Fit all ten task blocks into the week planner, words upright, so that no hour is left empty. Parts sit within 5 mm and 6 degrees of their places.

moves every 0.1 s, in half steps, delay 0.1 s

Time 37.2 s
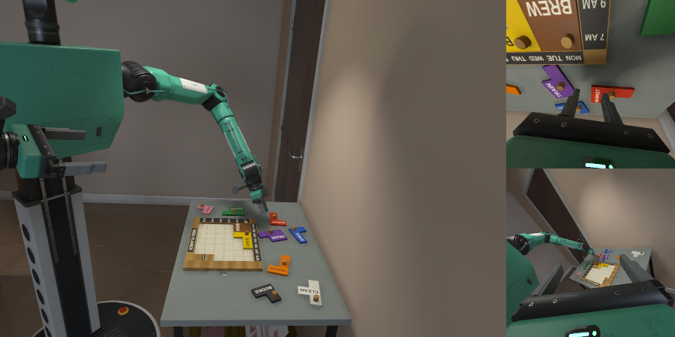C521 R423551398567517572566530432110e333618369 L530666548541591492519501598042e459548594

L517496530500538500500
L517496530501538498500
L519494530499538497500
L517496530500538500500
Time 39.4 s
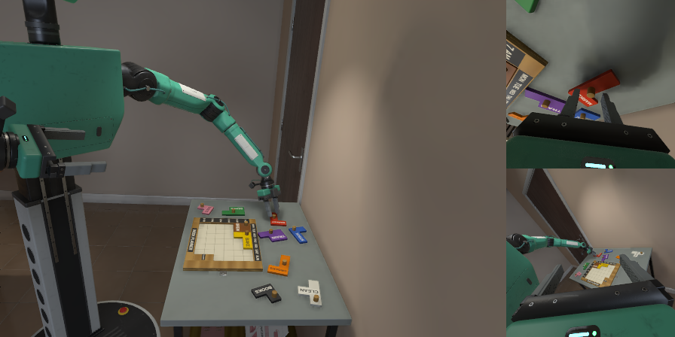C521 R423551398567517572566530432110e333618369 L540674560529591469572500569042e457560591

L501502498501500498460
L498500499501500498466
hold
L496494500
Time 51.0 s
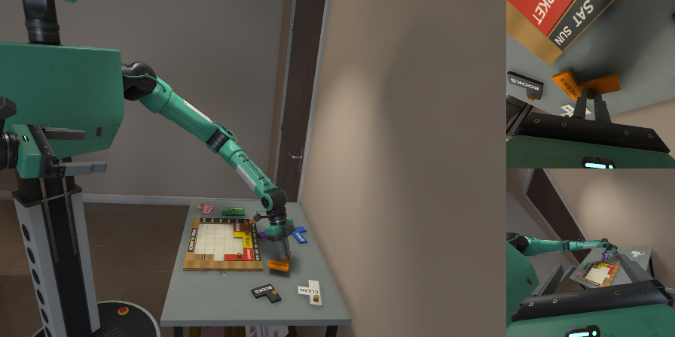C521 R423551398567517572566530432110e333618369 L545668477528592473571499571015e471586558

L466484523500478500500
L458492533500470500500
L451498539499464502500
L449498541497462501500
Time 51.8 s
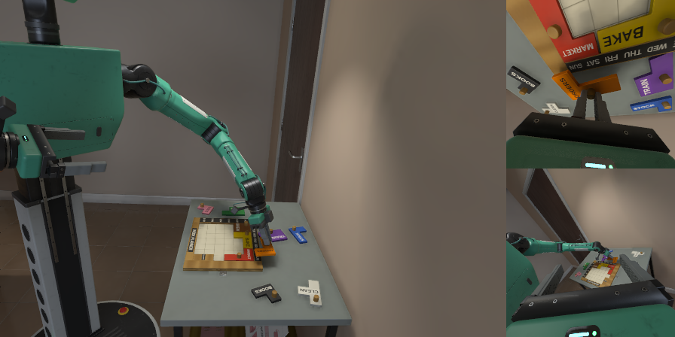C521 R423551398567517572566530432110e333618369 L528664491537592486534501594015e462582573

L445498544500460500500
L446498542502460501500
L446498542502462501500
L446498542500462500500
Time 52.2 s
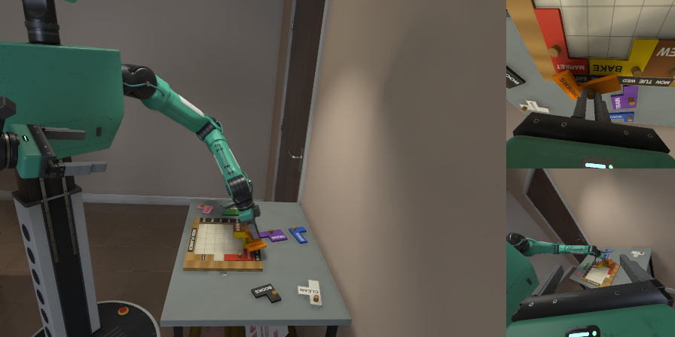C521 R423551398567517572566530432110e333618369 L517664500539592497506501600015e456582579

L445498544500462500500
L443498543500462500500
L443498543500462500500
L444498541500462500500
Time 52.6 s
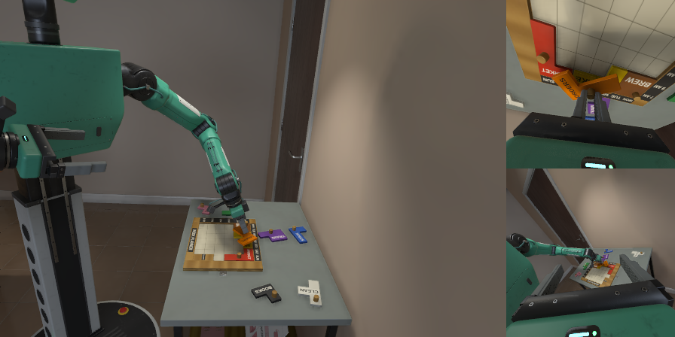C521 R423551398567517572566530432110e333618369 L505664509538592508478501598015e449581584

L444498541500460500500
L444498541501460498500
L443498543500462500500
L442498542502462501500
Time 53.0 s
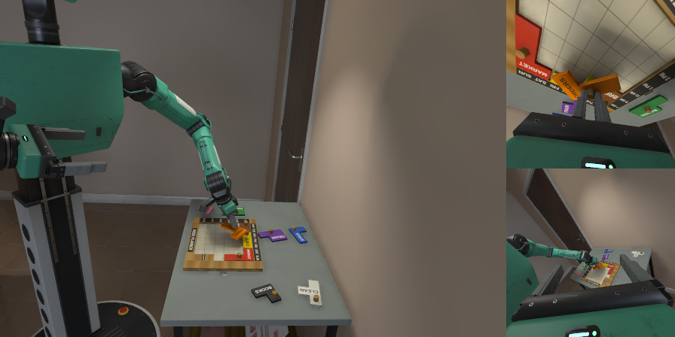C521 R423551398567517572566530432110e333618369 L494664517535592518452502587015e442581589

L442498542502462501500
L442498540501462498500
L444498541501462498500
L445498539500462500500
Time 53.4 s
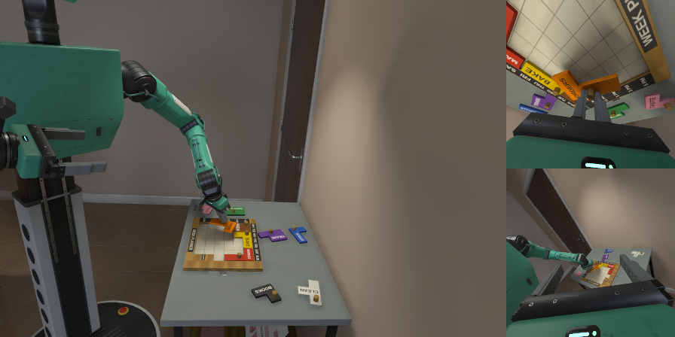C521 R423551398567517572566530432110e333618369 L482664526529592527429502571015e434581593

L451500533500468500500
L462502527500476500500
L475510516502484501500
L486520508502492501500
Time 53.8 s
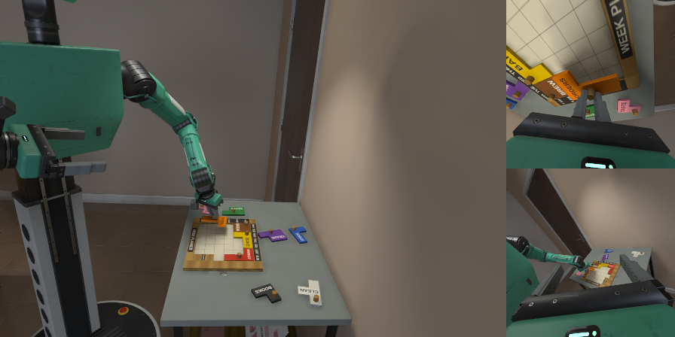C521 R423551398567517572566530432110e333618369 L472665534522592532415502552015e425581595

L495524502
L498518499
L498510499
hold
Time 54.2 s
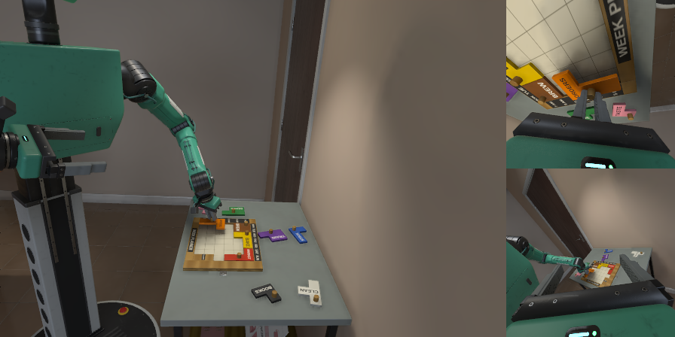C521 R423551398567517572566530432110e333618369 L471669535520592534413501549015e423584594

hold
hold
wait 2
L497502501
L499504502
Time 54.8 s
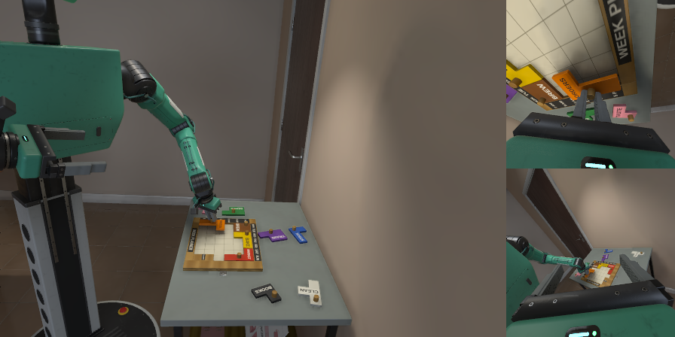C521 R423551398567517572566530432110e333618369 L471670535521592534413501549015e423584594

L499508502498500499500
L497508501
L497506501
L497504501
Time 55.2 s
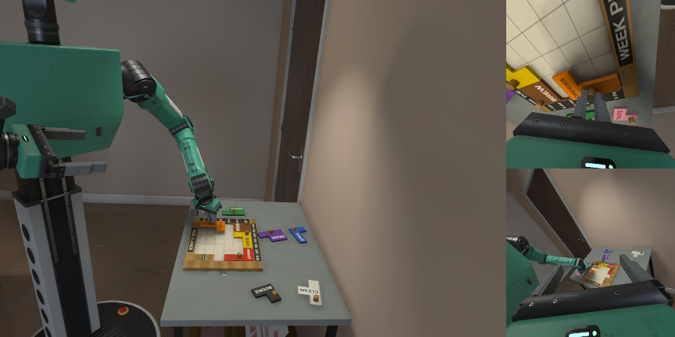C521 R423551398567517572566530432110e333618369 L471672535521592533413502549015e422585594

L497506503
L494506504
L494504504
L496504505501500498510
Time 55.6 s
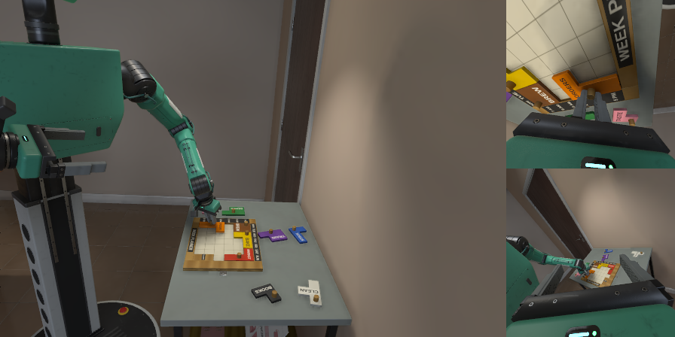C521 R423551398567517572566530432110e333618369 L470673536521592533413502549015e421585594

hold
hold
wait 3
L498496499
L498486499
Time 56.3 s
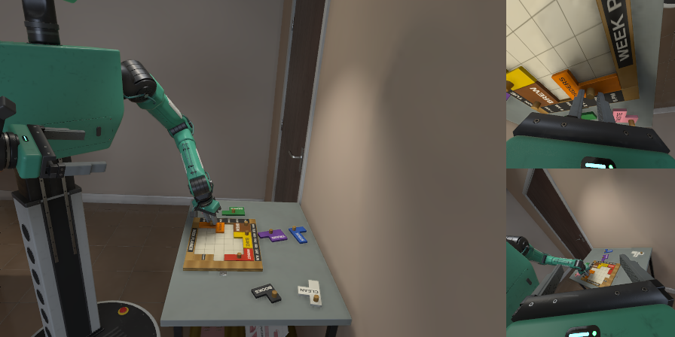C521 R423551398567517572566530432110e333618369 L470674536521592533413502549025e421585594

L498474499
L502464501500498500500
L508464501
L525476501500494500500
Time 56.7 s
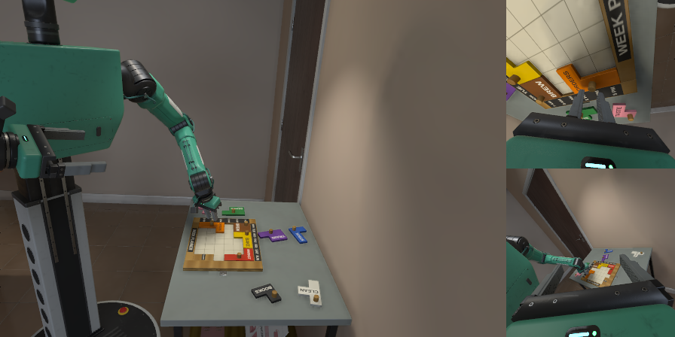C521 R423551398567517572566530432110e333618369 L471668536521592533413502549025e422583595

L545488500500490500517
L571496499499486502500
L591496498499482502500
L601496497500480500500
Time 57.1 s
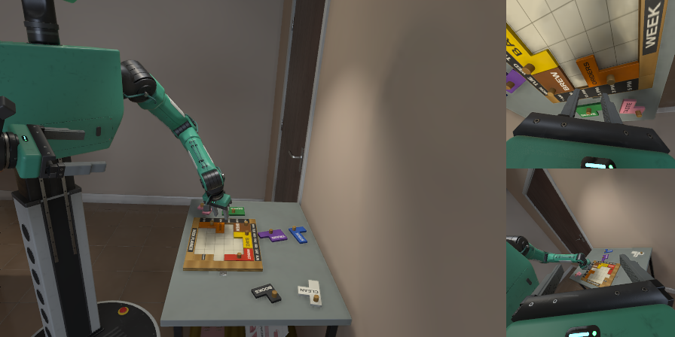C521 R423551398567517572566530432110e333618369 L483666536517592535409501541042e426585593

L605496499500478500500
L605496499500478500500
L603496498500478500500
L605496499500480500500
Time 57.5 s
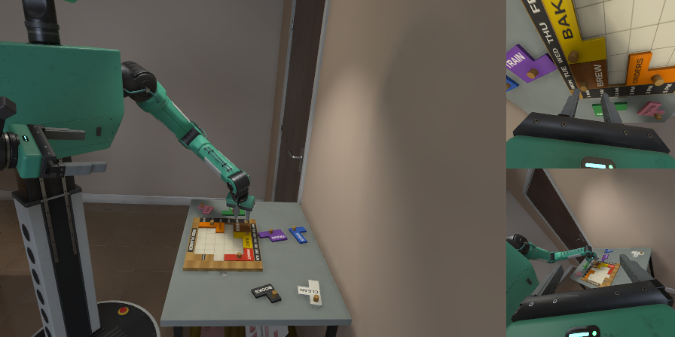C521 R423551398567517572566530432110e333618369 L505666536511592537403501526042e436592583

L603496498500480500500
L605494499501480498500
L605494499501478498500
L604494496499480497500
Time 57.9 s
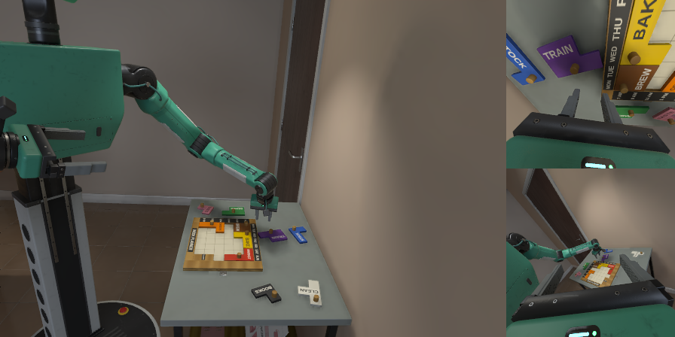C521 R423551398567517572566530432110e333618369 L528665536504592538401500511042e448597569

L604494496499480497500
L601496497501480498500
L596500500501480498500
L578510497501484498500
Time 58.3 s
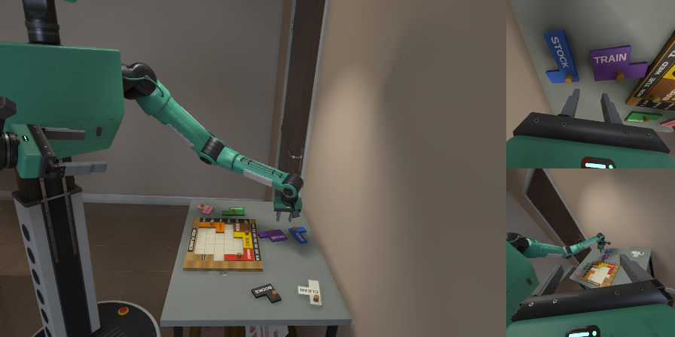C521 R423551398567517572566530431110e333618369 L550665535498593538400500495042e464597552

L556518498501490498500
L530518500501496498500
L512512502501498498500
L501504503
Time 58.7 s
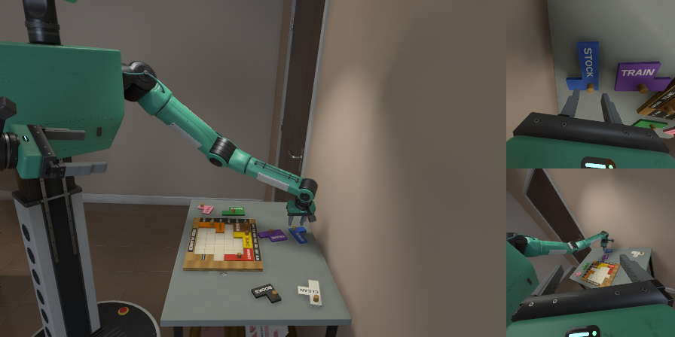C521 R423551398567517572566530432110e333618369 L560669535495593537401500488042e475593536

hold
hold
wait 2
L497498501
L497502503
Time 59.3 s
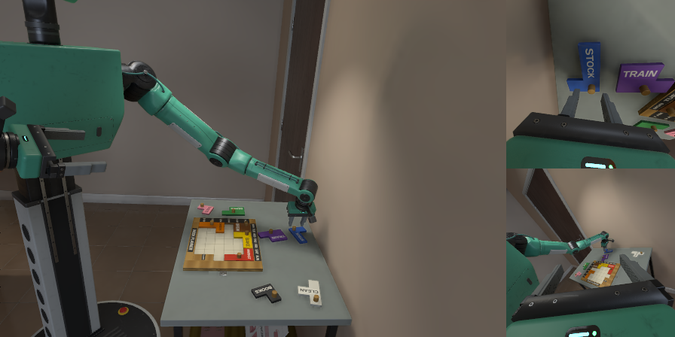C521 R423551398567517572566530432110e333618369 L561670535496593538401500488042e476593535

L496508505
L493516506
L493522508498500499500
L495518507
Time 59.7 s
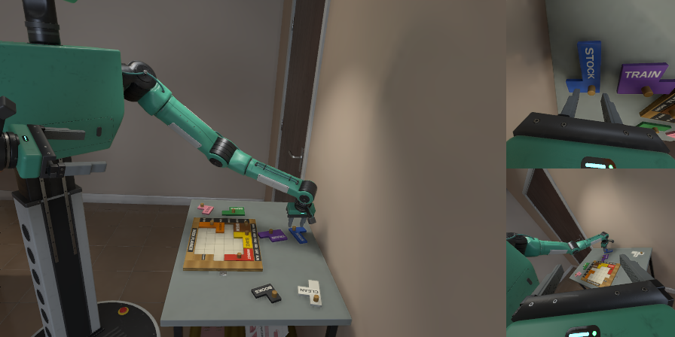C521 R423551398567517572566530432110e333618369 L560672536496593538401500488042e476593535

L496510505500500500460
L497502501500500500460
L496498500500500500464
hold
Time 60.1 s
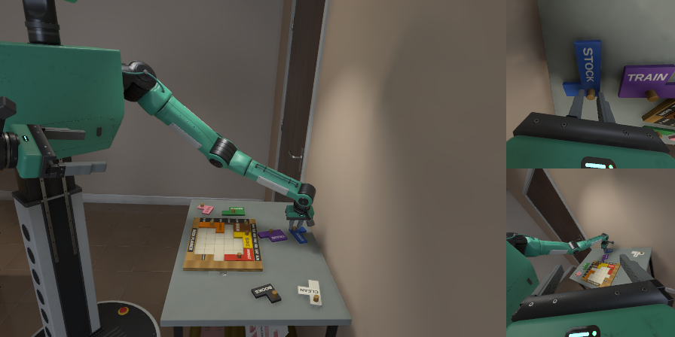C521 R423551398567517572566530432110e333618369 L560675537495593537401500488016e476593533

L497494501
L498482499
L498468499
L496452500
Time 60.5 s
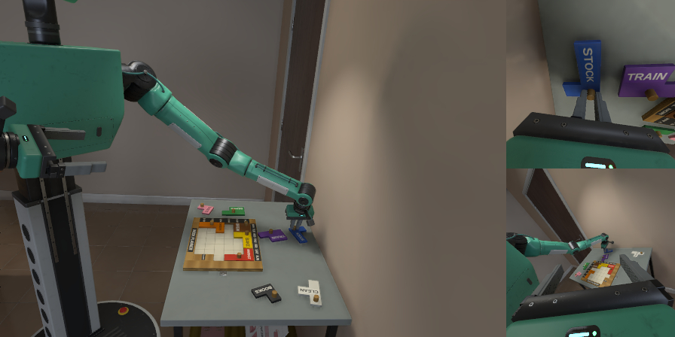C521 R423551398567517572566530432110e333618369 L560674537495593537401500488015e476593534

L494444500500504500500
L489456500500510500500
L486476497500518500500
L481490495500526500500
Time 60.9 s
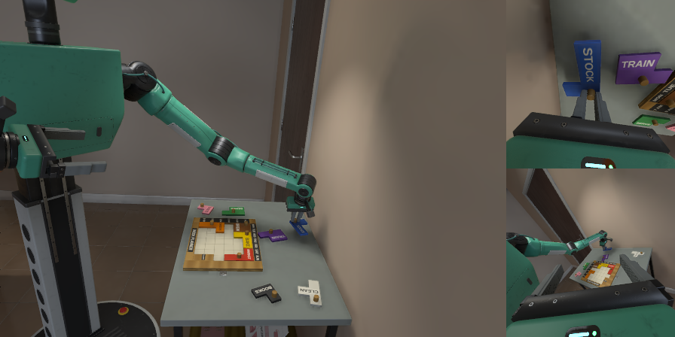C521 R423551398567517572566530432110e333618369 L559665537497593537400500491015e473593541

L476494495500532500500
L472498494500536500500
L472498494500538500500
L473498492500538500500
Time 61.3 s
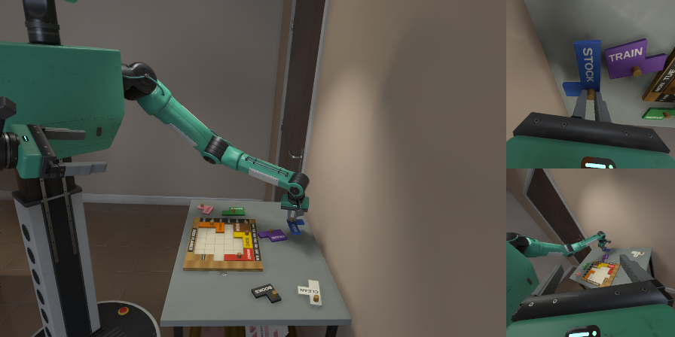C521 R423551398567517572566530432110e333618369 L555664536505593537401500513015e467595550

L473498492499538502500
L473496492497538501500
L472498494498538499500
L472498494500538500500
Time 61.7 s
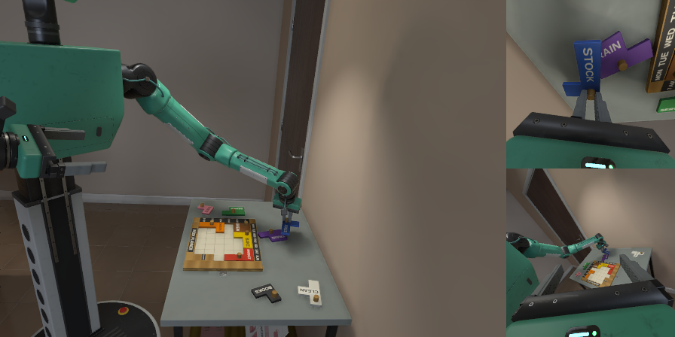C521 R423551398567517572566530432110e333618369 L550664535515593534409500541015e461595559

L473498492500538500500
L473496492500538500500
L473498492500538500500
L471498491500538500500
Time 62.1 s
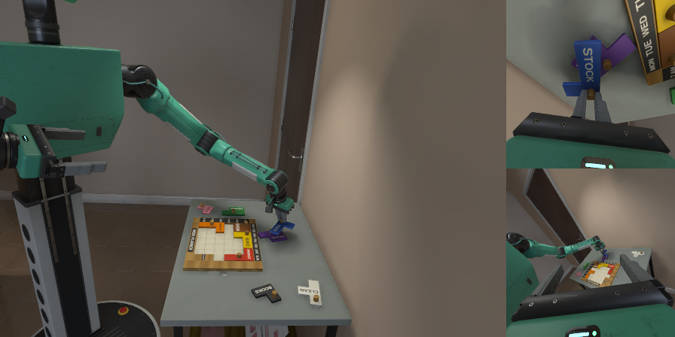C521 R423551398567517572566530432110e333618369 L545664533524593528424500565015e456593568

L471498491498538499500
L473496492498538499500
L472496490499538502500
L472496490500538500500
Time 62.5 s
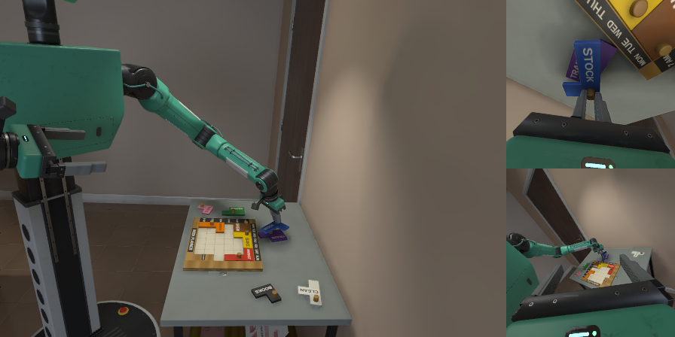C521 R423551398567517572566530432110e333618369 L540664531532593520445500584015e452588576

L471498491500538500500
L471498491500538500500
L471498491500538500500
L469498491500538500500
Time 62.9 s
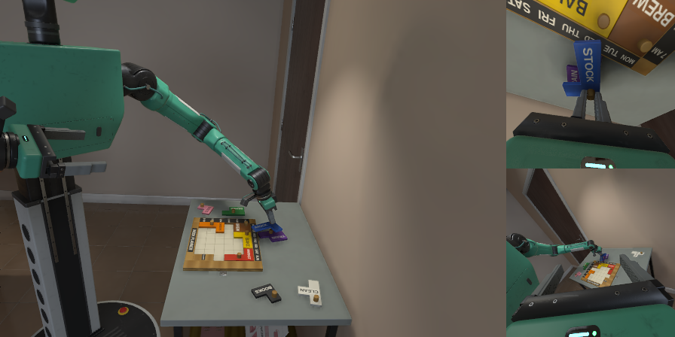C521 R423551398567517572566530432110e333618369 L534664529536593511471500596015e450582583

L469496491500538500500
L469496491499538502500
L469496491499538502500
L471498491500538500500
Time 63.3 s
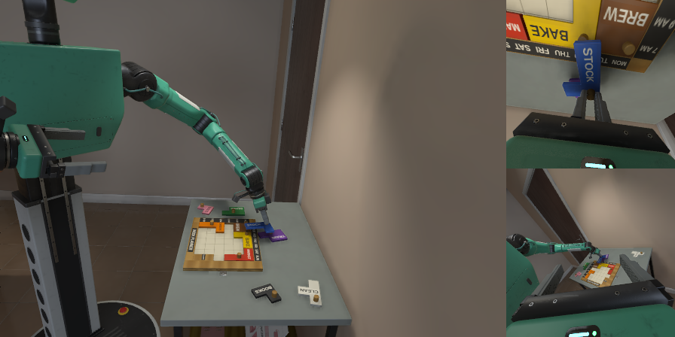C521 R423551398567517572566530432110e333618369 L528664527537593501499500600015e449575589

L469498491498538499500
L469498491498538499500
L469496493500538500500
L469496491500538500500
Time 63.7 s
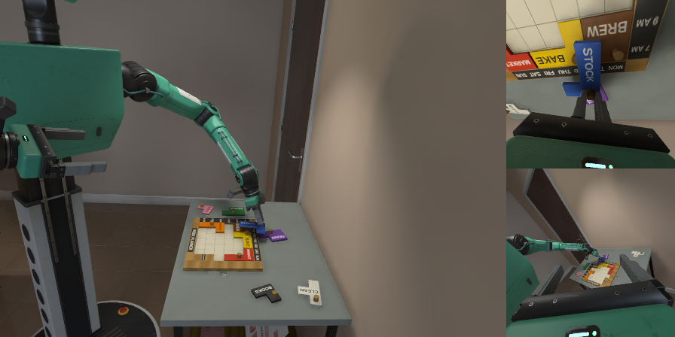C521 R423551398567517572566530432110e333618369 L523664525536593490527500596015e451567592

L469496491500538500500
L467498490500538500500
L467496492500538500500
L467498492500538500500
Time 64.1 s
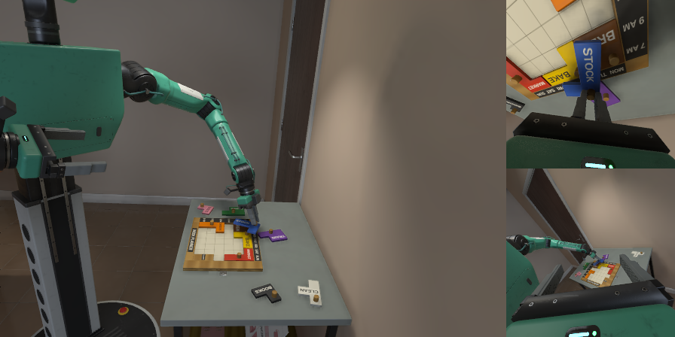C521 R423551398567517572566530432110e333618369 L516664523532593481553499585015e453559594

L469498493500540500500
L469496491500538500500
L467496492500538500500
L467496492498538499500
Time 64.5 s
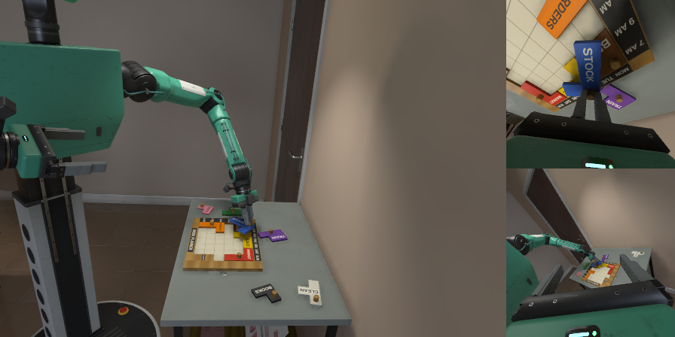C521 R423551398567517572566530432110e333618369 L510664521525593473575499566015e457552594

L467496492500538500500
L467496492500538500500
L467498492500540500500
L466498494500538500500
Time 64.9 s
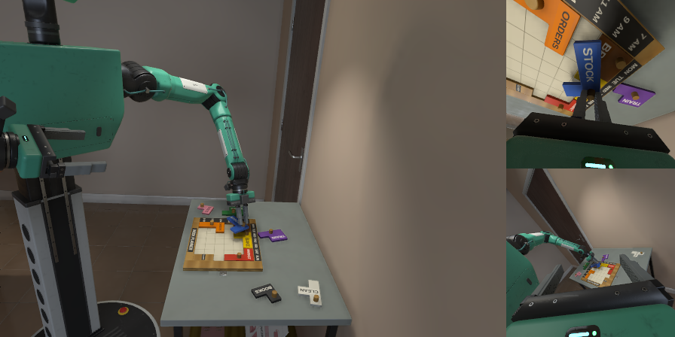C521 R423551398567517572566530432110e333618369 L504664520517593467590499543015e459547593

L467498492500538500500
L466498494500538500500
L466496494500538500500
L466496494500538500500
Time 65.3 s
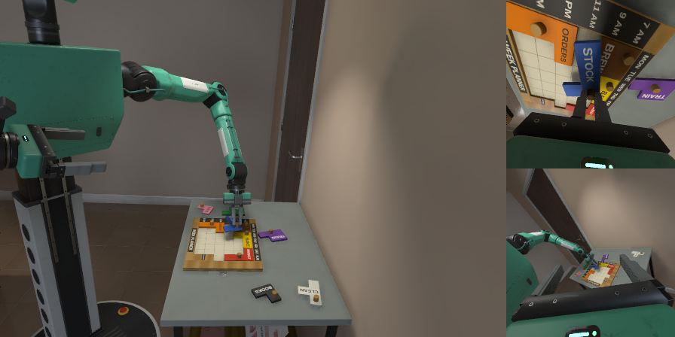C521 R423551398567517572566530432110e333618369 L497664518507593464599499516015e461546593

L470498493500536500500
L474500495500530500500
L480504497498522499500
L488514498
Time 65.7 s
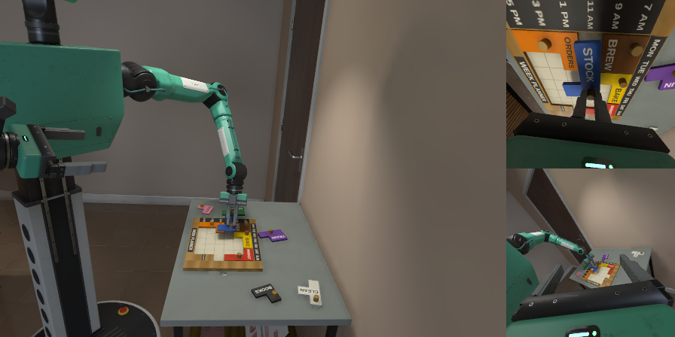C521 R423551398567517572566530432110e333618369 L491664517497593464600499491015e461546593

L494524500500504500500
L496522499
L498514499
hold
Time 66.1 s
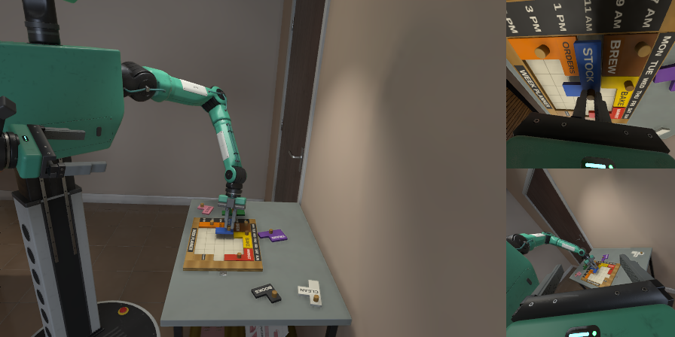C521 R423551398567517572566530432110e333618369 L490669517495593463599500485015e459551593

hold
hold
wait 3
L498502499501502498500
L498506499
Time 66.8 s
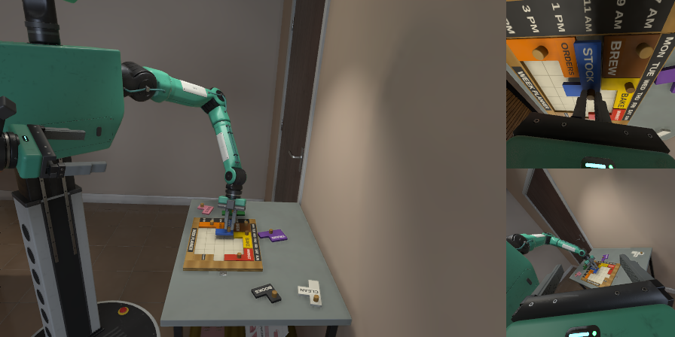C521 R423551398567517572566530432110e333618369 L490670517495593463599499485015e459552593

L496508499500502500500
L496508500
L497506501
L499504502
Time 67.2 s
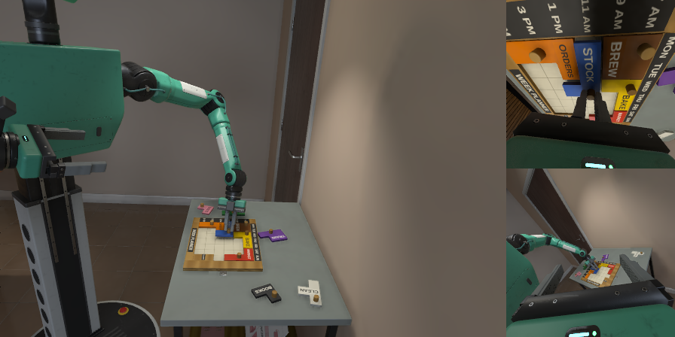C521 R423551398567517572566530432110e333618369 L490672517495593463599499484015e458554592

L499504502
L497504503
L497504503
L497504503500500500510
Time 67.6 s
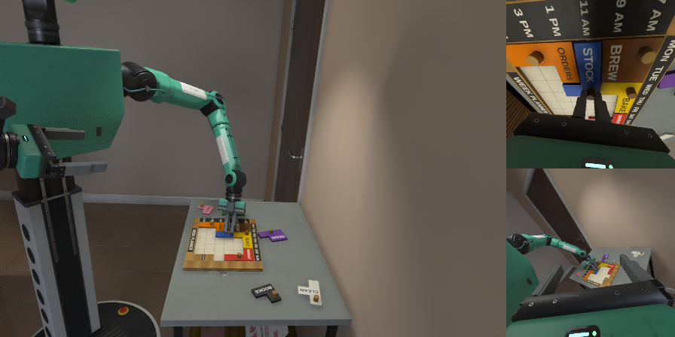C521 R423551398567517572566530432110e333618369 L490673517495593463599499484015e458556592

L497502501
hold
hold
hold
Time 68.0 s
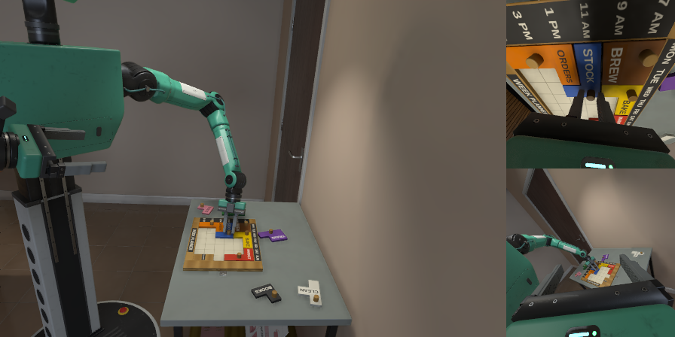C521 R423551398567517572566530432110e333618369 L490674518495593463599499484025e458556592

hold
L498486499
L497476501
L497466501501498498500
L498462506500496500500
L497470514500490500500
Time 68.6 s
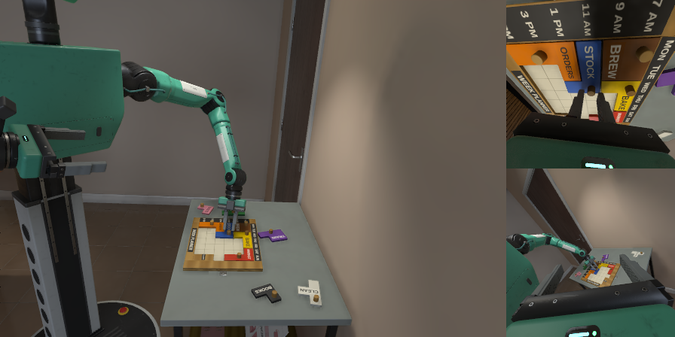C521 R423551398567517572566530432110e333618369 L490670518495593464599499484025e459552593

L499486521500486500500
L496496516500490500500e496490505
Le483508511
L497498501e479518511
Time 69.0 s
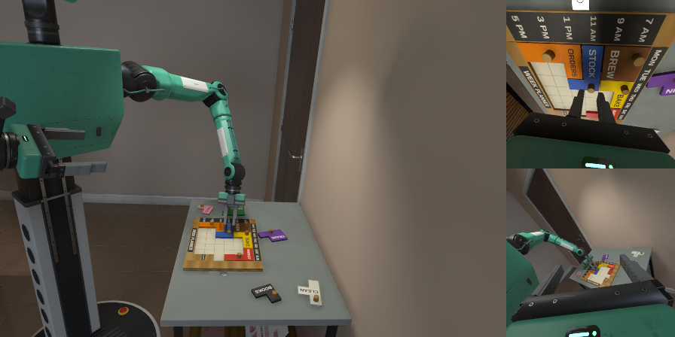C521 R423551398567517572566530432110e333618369 L490666521498593463600499492025e460545594

Le474524512
Le467528515
L498498499e460538515
Le454544515
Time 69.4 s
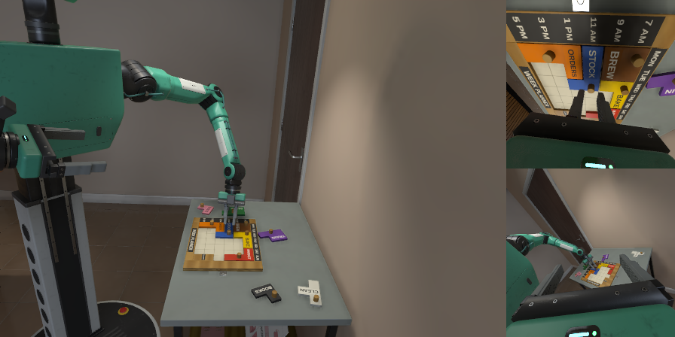C521 R423551398567517572566530432110e333618369 L490666521498593463600499492025e455549596

Le448548515
Le443556511
Le440560507
L498498499e437564502
